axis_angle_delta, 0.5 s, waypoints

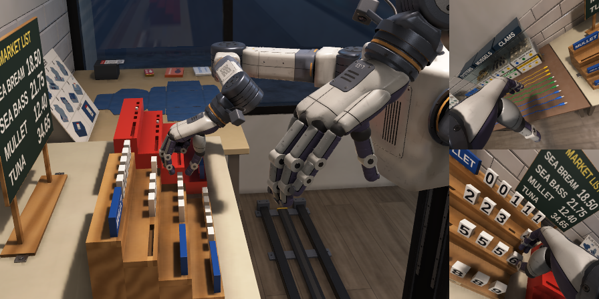R 548 -144 126, 20 -5 -98, 96 -21 20, 22, tips 15 28 124, 24 65 125, 7 66 125, -10 40 66, -21 39 60. L 512 434 364, 0 0 -100, -100 0 0, 96, tips 15 12 123, 21 -106 124, 4 -106 125, -13 -107 122, -28 -104 102. Camera 778 891 620, -28 -88 -39, -95 31 -1

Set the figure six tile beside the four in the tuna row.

right position: 0.1 0.4 -1.8; rotation: 0.71 -0.58 0.40 0.3; gripper: 2.3; thumb: 0.0 0.0 0.0; index: 0.0 0.0 0.0; middle: 0.0 0.0 0.0; ring: 0.0 0.0 0.0; little: 0.0 0.0 0.0
left position: -0.1 -0.1 0.1
